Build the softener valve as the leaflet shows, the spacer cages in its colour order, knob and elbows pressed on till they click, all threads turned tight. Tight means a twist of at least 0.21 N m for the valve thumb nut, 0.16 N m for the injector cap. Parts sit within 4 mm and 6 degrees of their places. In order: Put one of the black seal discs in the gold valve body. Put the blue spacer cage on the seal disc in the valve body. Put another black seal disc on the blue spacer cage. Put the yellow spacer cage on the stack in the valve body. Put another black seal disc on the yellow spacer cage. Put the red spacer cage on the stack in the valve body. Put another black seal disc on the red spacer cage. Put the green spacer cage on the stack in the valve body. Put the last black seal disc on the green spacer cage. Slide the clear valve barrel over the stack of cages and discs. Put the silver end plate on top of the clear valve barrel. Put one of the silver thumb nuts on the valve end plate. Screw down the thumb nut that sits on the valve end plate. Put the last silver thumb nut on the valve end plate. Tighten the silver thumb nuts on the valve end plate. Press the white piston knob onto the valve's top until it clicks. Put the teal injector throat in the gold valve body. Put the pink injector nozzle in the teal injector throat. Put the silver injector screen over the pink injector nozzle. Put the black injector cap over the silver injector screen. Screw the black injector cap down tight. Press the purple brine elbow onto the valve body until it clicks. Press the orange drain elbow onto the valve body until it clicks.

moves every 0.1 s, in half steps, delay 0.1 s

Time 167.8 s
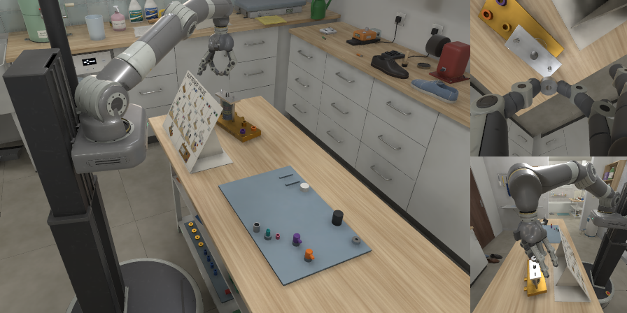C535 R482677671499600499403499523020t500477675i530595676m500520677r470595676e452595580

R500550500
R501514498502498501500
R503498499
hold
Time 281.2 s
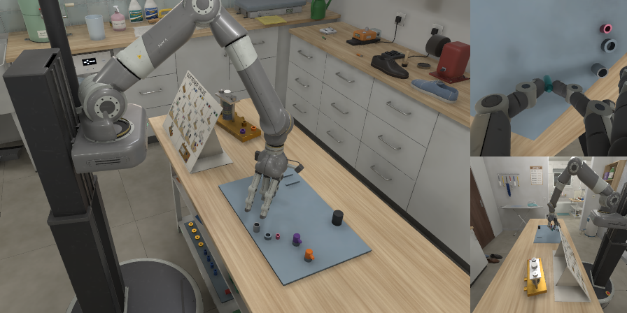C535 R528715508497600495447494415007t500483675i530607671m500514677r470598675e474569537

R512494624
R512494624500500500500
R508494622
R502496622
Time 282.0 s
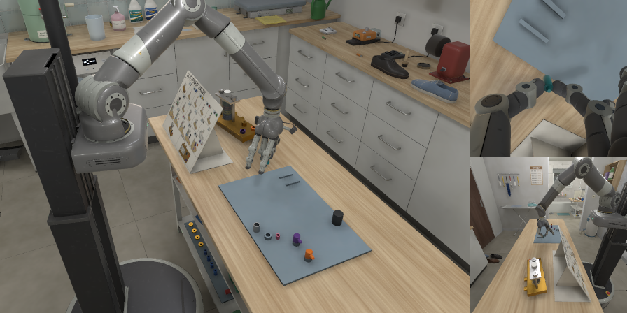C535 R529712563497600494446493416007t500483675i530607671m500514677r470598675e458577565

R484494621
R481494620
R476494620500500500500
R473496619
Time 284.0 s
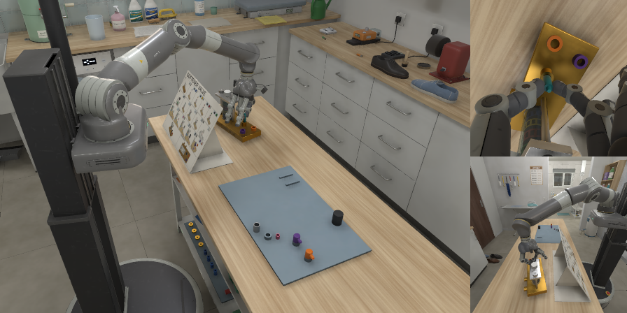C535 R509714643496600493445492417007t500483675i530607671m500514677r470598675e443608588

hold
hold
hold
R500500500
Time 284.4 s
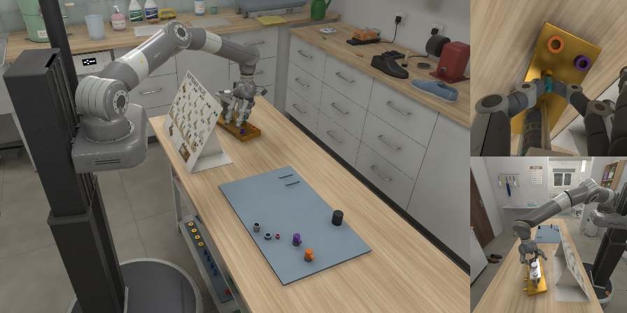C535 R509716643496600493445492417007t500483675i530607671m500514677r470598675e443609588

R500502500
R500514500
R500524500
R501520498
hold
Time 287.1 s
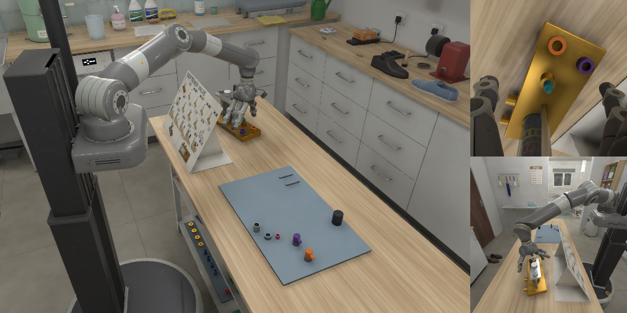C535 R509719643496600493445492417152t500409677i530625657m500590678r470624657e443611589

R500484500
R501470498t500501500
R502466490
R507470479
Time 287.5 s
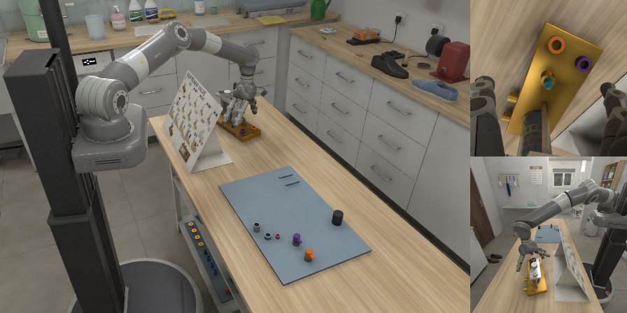C535 R509715643496600494445492417152t500407676i530625657m500591678r470624657e443606588

R513480458
R520488437t500504500m500496500
R526496422500498500500t500512500m500488500
R529498415m500488500
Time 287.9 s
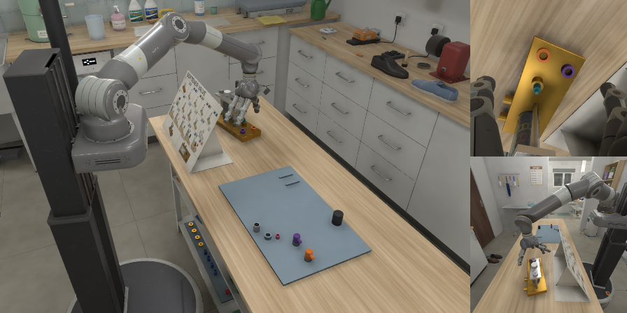C535 R513711632496600494445493417152t500410676i530625657m500588678r470624657e443597586

R528500412500498500500t500510499m500489499
R529502410t500508499m500489499
R529504410500498500500t500507500m500488500
R530504411500498500500t500506500m500487500
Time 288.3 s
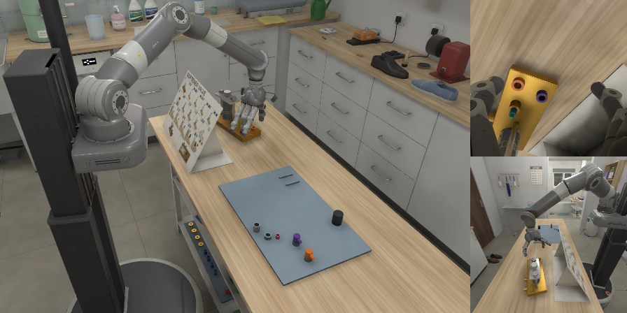C535 R519711613496600495447493416125t500423676i530625657m500572678r470624657e447589580

R528504412500498500500t500507500m500487501
R528504412501496498500t500507499m500488500
R527506409t500508499m500488500
R524506410500498500500t500508500m500488500
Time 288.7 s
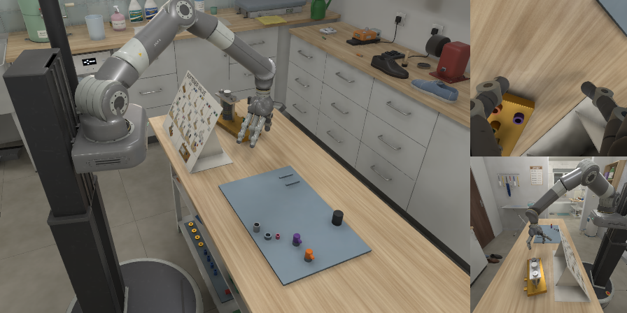C535 R526712593497600496449495414103t500431676i530625657m500557678r470624657e453584574

R522504410500498500500t500509500m500488495
R520504409501496498500t500510500m500488489
R519504408t500510500m500487483
R517506407500498500500t500510500m500489487
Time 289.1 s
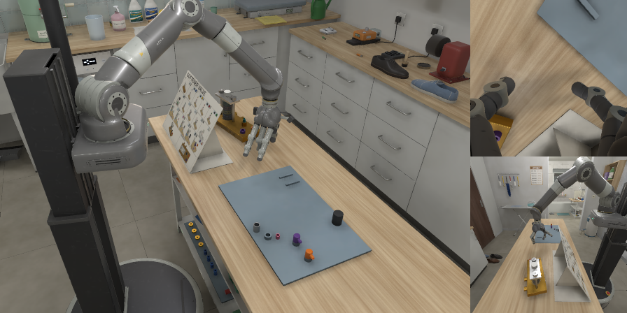C535 R531714573498600496451496413077t500440676i530625657m500540671r470624657e459579566

R514506408500498500500t500510500m500489493
R512506408500496500500t500511494m500490498
R510504407501496498500t500512489m500494499
R509504406t500512485m500494500
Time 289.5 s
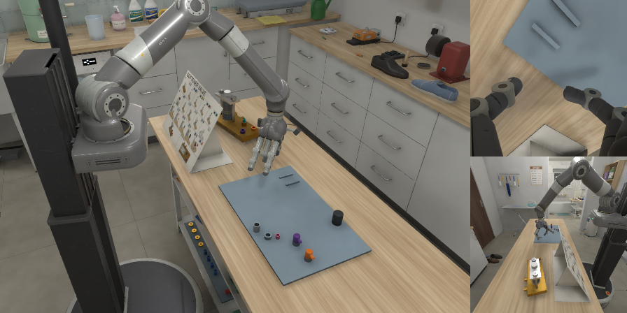C535 R534715550499600497454497411048t500455671i530625657m500526660r470624657e466576557

R504506406500498500500t500513487m500496500
R501506408502496501500t500510491m500497500
R501504408t500507496
R500504407501498498500t500505499
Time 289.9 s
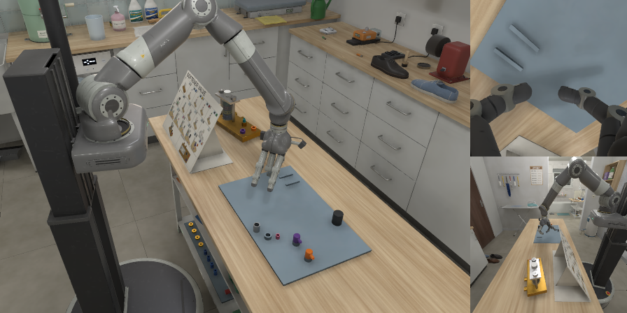C535 R535716532499600498456498410032t500468658i530625657m500523660r470624657e472573545

R497506408501496498500t500505501
R495506407m500499499
R494504404500498500500t500504499i500497502m500495498r500498502
R493504406500498500500t500501500i500500501m500499500r500500499
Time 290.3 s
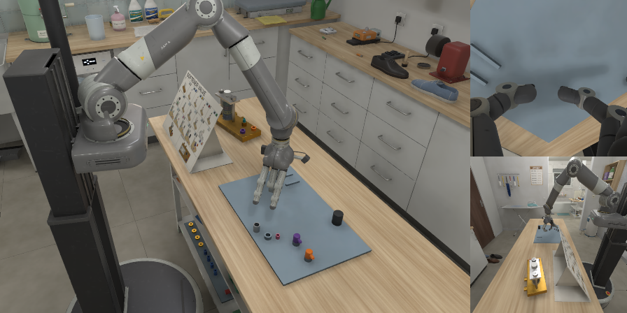C535 R535718511499600499457499410026t500473658i530624657m500522660r470624657e478572533

R493506408500498500500t500502499i500498502m500496499r500497502
R493508408500498500500t500502500i500502498m500503501r500501499
R493508406501498498500
R493508406501498498500m500503501
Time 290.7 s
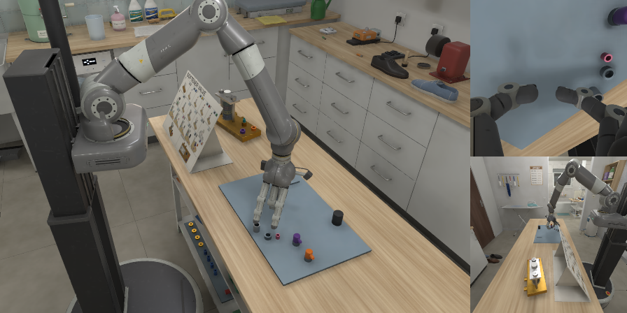C535 R533719491500600499459499409022t500474658i530623658m500520660r470624658e482572519

R493510413i500501499
R493512422500498500500
R494514441
R496512462500500500500
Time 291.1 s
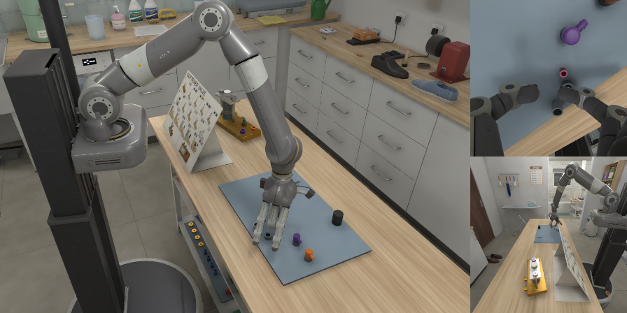C535 R532722471500600500461500408024t500475658i530625656m500522660r470625657e485574507

R499508482
hold
hold
hold
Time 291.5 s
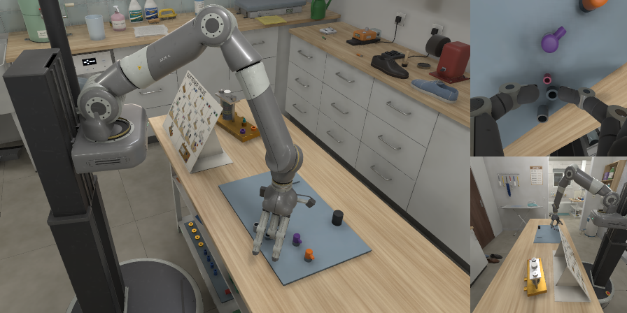C535 R532723469500600500461500408024t500475658i530625656m500522660r470625657e486575505

R500522500
R500542500
R502548501
R503538499
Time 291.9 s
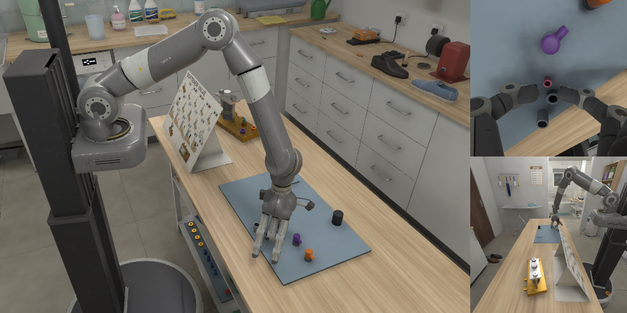C535 R532729469500600500461500408024t500475658i530625656m500522660r470625657e489580504

R498520499
hold
hold
R500500500t500504500m500496500
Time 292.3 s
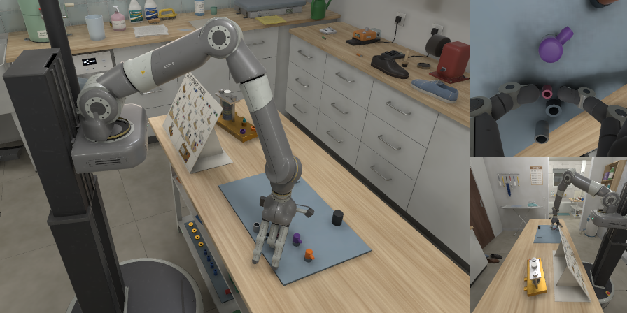C535 R532733469500600500461500408024t500475658i530625656m500522660r470625657e489581503

Rt500505500m500495500
Rm500495500
Rt500504500m500495500
Rm500495500
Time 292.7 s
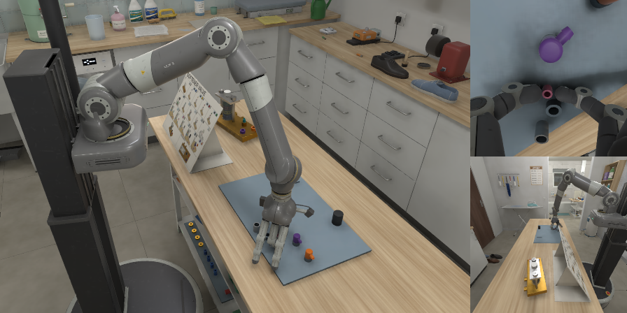C535 R532733469500600500461500408015t500479658i530625656m500518660r470625657e489582503

Rt500503500m500495500
Rt500500499i500500501m500497498
Rt500505497i500497503m500490494r500495504
Rt500510494i500493506m500483489r500493506
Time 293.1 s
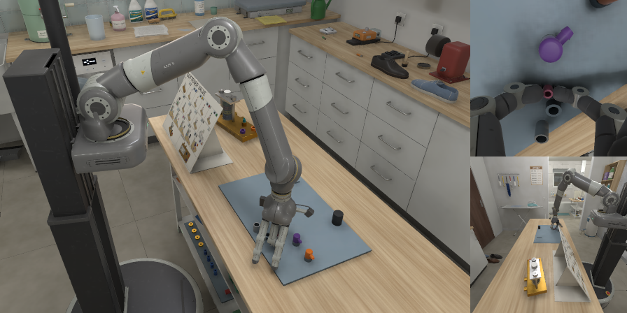C535 R532733469500600500461500408010t500481657i530625657m500514660r470624658e489582503

Rt500511493i500493506m500482488r500493506
Rt500512494i500492506m500481490r500492506
R500496500i500492506r500492506
R500492500i500492506r500492506
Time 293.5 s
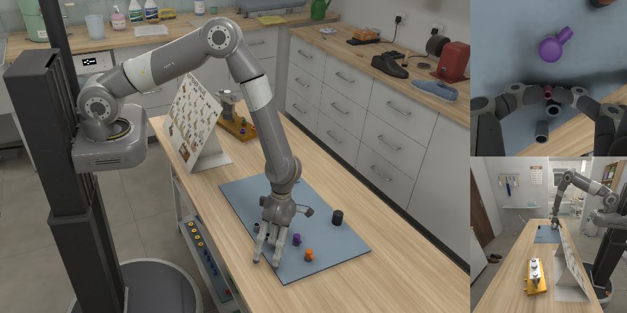C535 R532733468500600500461500408007t500482656i530616664m500513659r470614665e489581504

R499488502i500492505m500482489r500492505
R500482500i500492505r500492505
R500474500i500492505r500492505
R500470500i500492505r500492504
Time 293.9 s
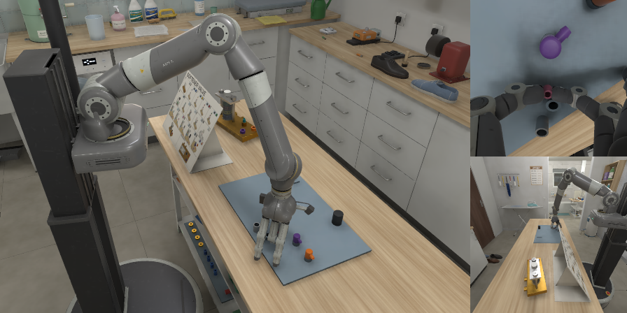C535 R532728469500600500461500408007t500482657i530606671m500513659r470604672e488578504

R500480500i500492505r500494503
R501492498i500492504r500496502
Rr500496502
hold
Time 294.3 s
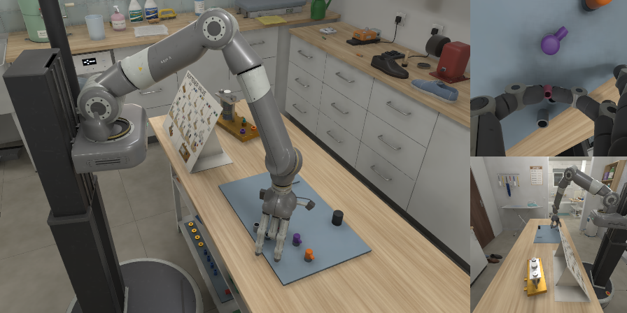C535 R532726468500600500461500408007t500482657i530597675m500513659r470598675e487577505

R500496504i500497501
R501480518
R503462536
R505458571500502500500
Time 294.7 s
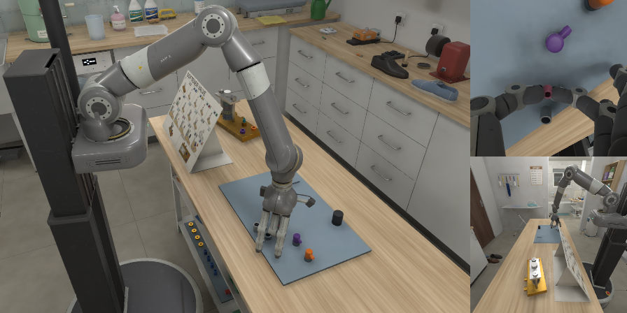C535 R532720474500600500460500408007t500482657i530594676m500513659r470596676e485573508

R508466605
R510476623499502502500
R509484625499502502500
R509490625499504502500
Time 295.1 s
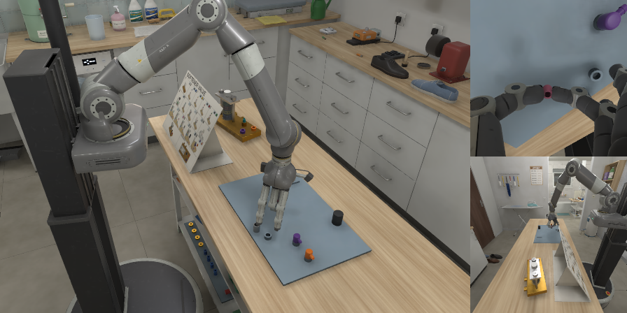C535 R534716498500600500459500409007t500482657i530594676m500513659r470596676e479569526

R509494625
R507496629500502500500
R504496627500504500500
R502496626500504500500
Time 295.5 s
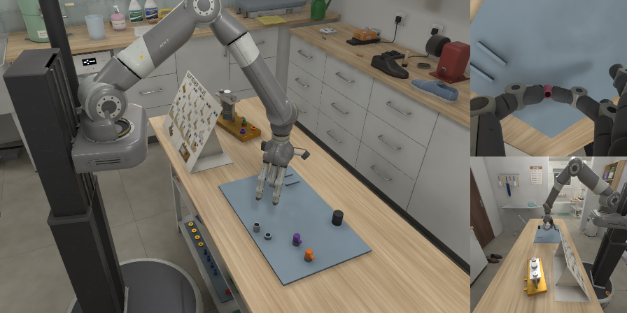C535 R535714529499600499456499410007t500482657i530594676m500513659r470596676e472571543

R497498627499504502500
R495498628499504502500
R491498626500504500500
R487496626500504500500
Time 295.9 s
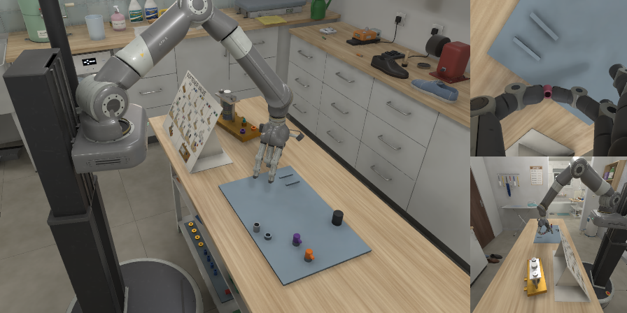C535 R534714554499600498453498412007t500482657i530594676m500513659r470596676e464576558

R481496624500504500500
R477498623500504500500
R476498622500504500500
R471498622500504500500
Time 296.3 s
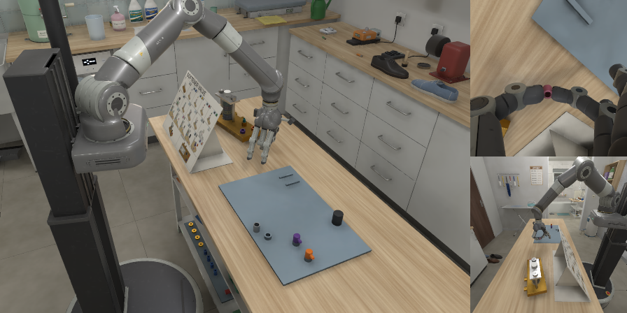C535 R529713581498600498450497414007t500482657i530594676m500513659r470596676e455581571

R467496623500504500500
R463496621500504500500
R462498618
R462500618500502500500
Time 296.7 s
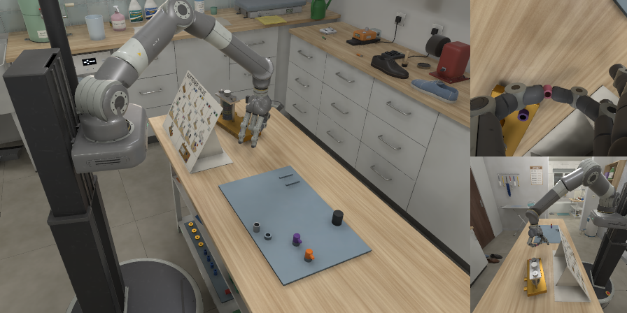C535 R521713608498600497447496415007t500482657i530594676m500513659r470596676e446588580

R461500620502504501500
R459502619
R462504612500502500500
R471508590
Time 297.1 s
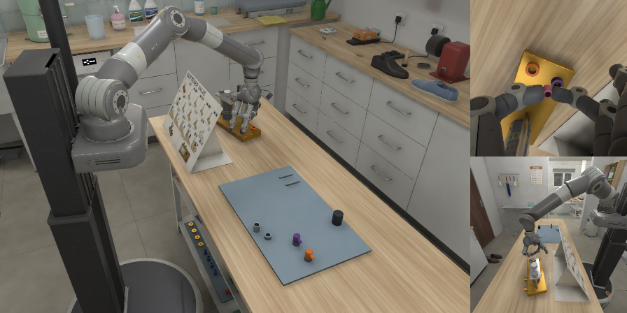C535 R512713634498600496445495416007t500482657i530594676m500513659r470596676e441599587

R481512561502500501500
R490508528
R498502506
R500500500
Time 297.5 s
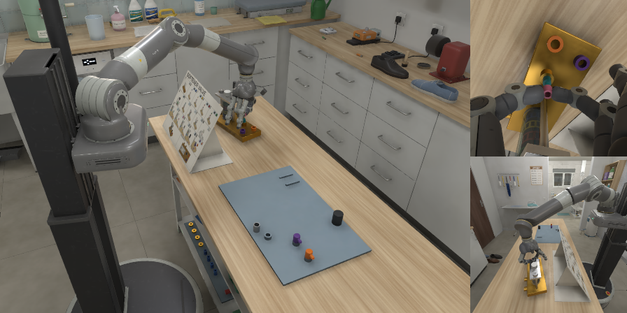C535 R509715643497600497445496416007t500482657i530594676m500513659r470596676e441605589

hold
hold
R501508498
R500518500
R500524500
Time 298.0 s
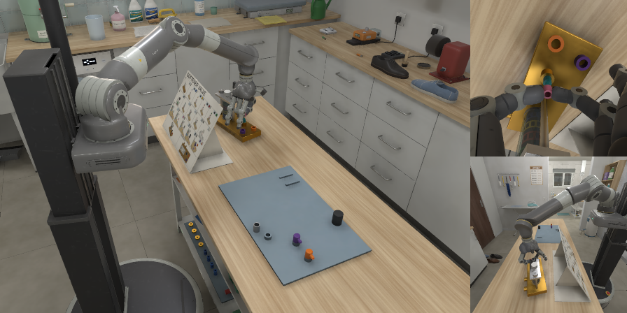C535 R509716643497600497445496416007t500482657i530594676m500513659r470596676e441606589

R500522500
hold
R500502500
hold
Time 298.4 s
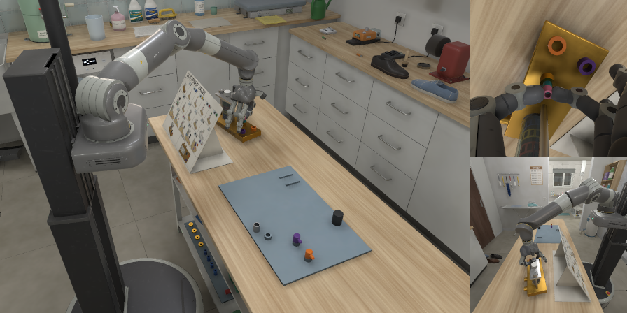C535 R509720643497600497445496416007t500482657i530594676m500513659r470596676e442608589

hold
Rt500508496m500486492r500499500
R500498500t500503499m500495498
Rt500499500m500501500r500501500
Rt500498500m500502500r500501500
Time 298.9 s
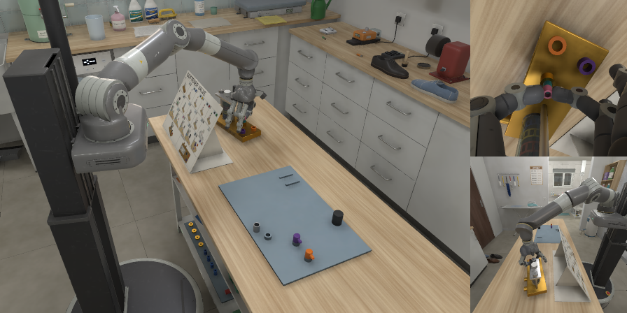C535 R509719643497600497445496416009t500482657i530594676m500514660r470595676e442608589

Rt500496500m500502500
Rt500496500m500503499
Rt500493501i500514493m500508500r500514492
Rt500496501i500520489m500507500r500517490
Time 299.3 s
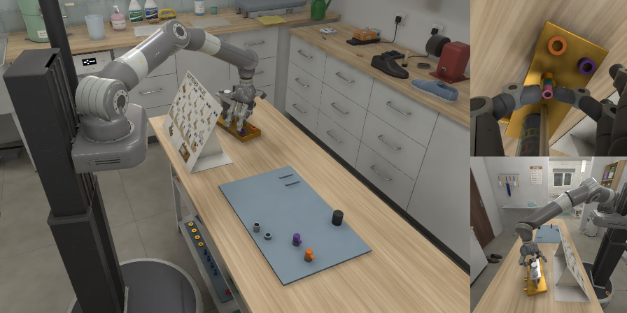C535 R509719643497600497445496416017t500477657i530597675m500518659r470598675e442608589

Ri500522486r500516490
Ri500516489m500501500r500515489
Ri500512491r500513490
hold
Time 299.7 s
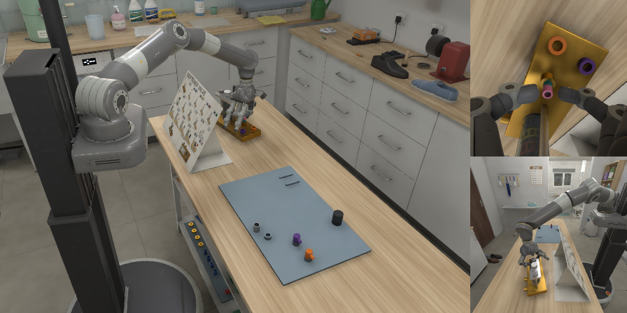C535 R509719643497600497445496416024t500475658i530621660m500523660r470619661e442608589

Ri500503497m500500501
Rt500493508m500508508
Rt500475518i500501499m500529518r500501499
Rt500450520m500546518
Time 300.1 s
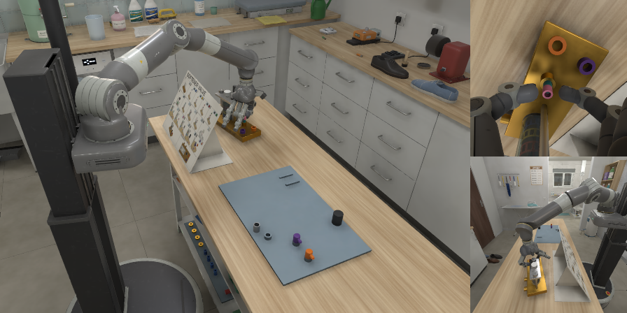C535 R509719643497600497445496416055t500462670i530621660m500540674r470624658e442608589

Rt500444512m500553511r500501499
Ri500504496m500536502
Rt500475496i500503497m500524497
Rt500488497
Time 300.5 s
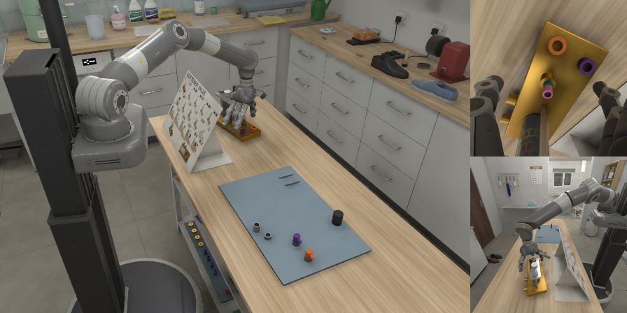C535 R509719643497600497445496416148t500413678i530622659m500584680r470625657e442608589

Rt500494498i500504497
R500496500
R500482500i500502498
R500468496
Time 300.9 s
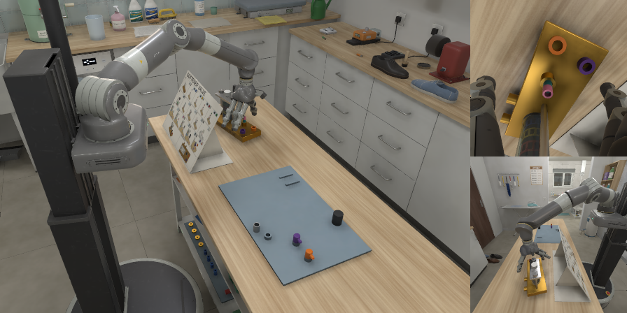C535 R509718643497600497445496416152t500408676i530625657m500590678r470625657e442607589

R501466487
R506470474
R514478452
R519486428499502502500t500504500m500495500
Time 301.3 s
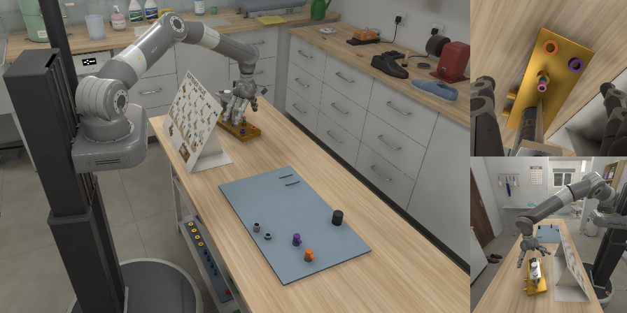C535 R511711635497600497445496416152t500407676i530625657m500590678r470625657e440599587

R521492411t500512500m500487500
R522496405
R522498405t500510499m500489500
R522498405t500508499m500489500
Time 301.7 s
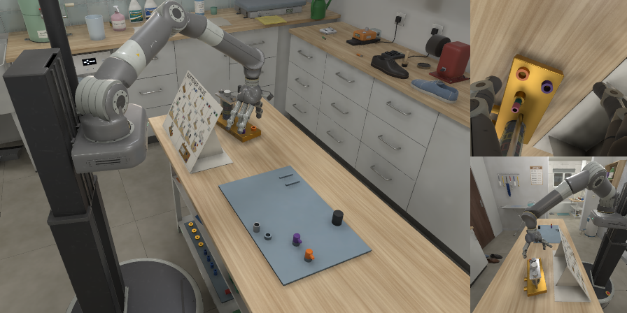C535 R515710617497600498445496417134t500419676i530625657m500577678r470625657e443588582

R523500403498502499500t500507499m500488500
R523502403t500507500m500488500
R523502403t500507500m500488500
R520502404t500508500m500488500
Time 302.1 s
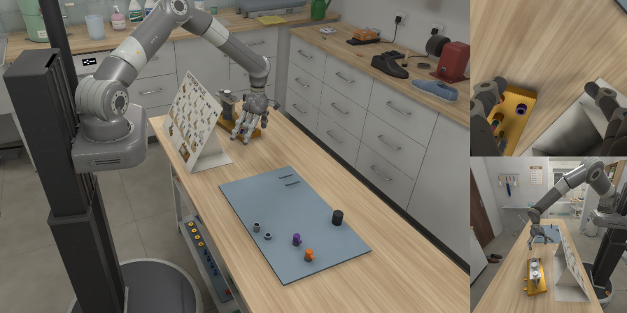C535 R521711593497600497444496417109t500428676i530625657m500560678r470625657e447581576

R516500403t500508500m500488500
R515500402t500509500m500488500
R512500403498502499500t500509500m500488500
R510502402t500510500m500488500
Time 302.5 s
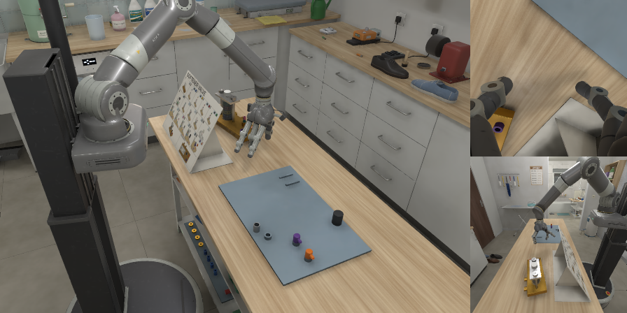C535 R524711574497600497444496417088t500436676i530625657m500548678r470625657e453576569

R506502403t500510500m500488500
R504502402t500510500m500488500
R502502401500502500500t500509500m500488500
R497502402t500511500m500489500
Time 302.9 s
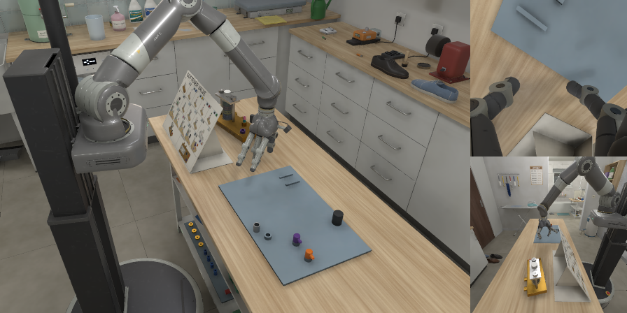C535 R525712550497600497443496418060t500448676i530625657m500532678r470625657e459571560

R496500401t500511500m500495500
R493500402497502501500t500512500m500496500
R490502403t500512500
R487502401t500512500
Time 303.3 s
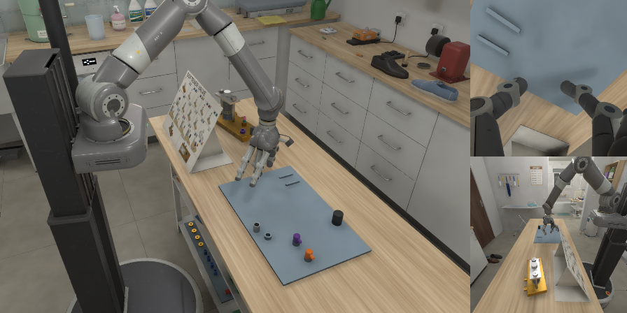C535 R524712531497600497442496418044t500459676i530625657m500527678r470625657e464567550

R484502403
R484502403t500505499i500498502m500492498r500498502
R483502404500502500500t500504500i500499500m500500499r500501500
R483502404t500505498i500499501m500495498r500499501
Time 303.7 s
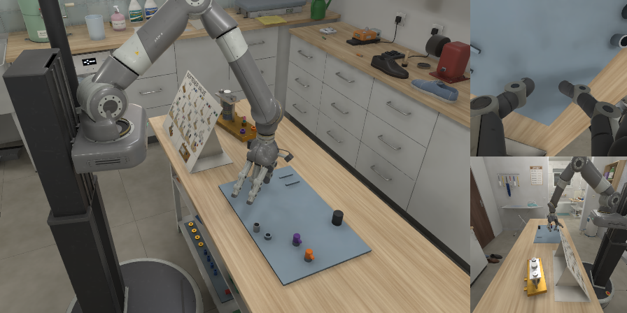C535 R520712509497600497442496419032t500467676i530624658m500523677r470624657e469564538

R482502402t500504500i500501499m500504501r500500499
R481504404
R484508409r500503497
R485510416r500503497
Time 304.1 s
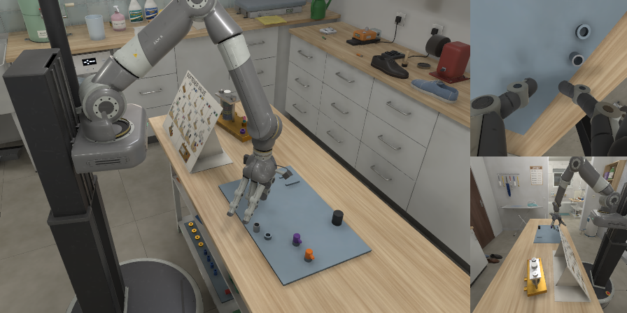C535 R517713488497600497442496419031t500471676i530625657m500526678r470620661e474563524

R487512436r500503497
R492512458498502499500r500503497
R496508479r500503497
Rr500503497
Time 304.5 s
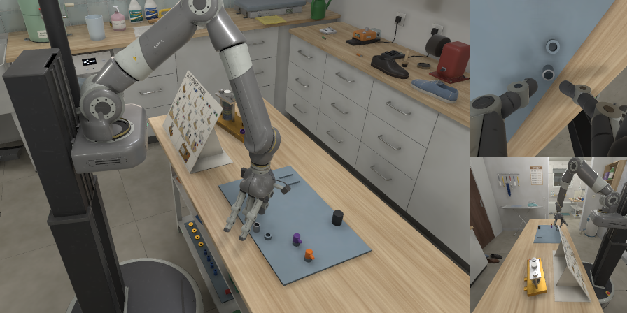C535 R515716477497600497441496419031t500471676i530625657m500526678r470619662e477564517

hold
Rr500503497
R500502500r500503497
R502522501
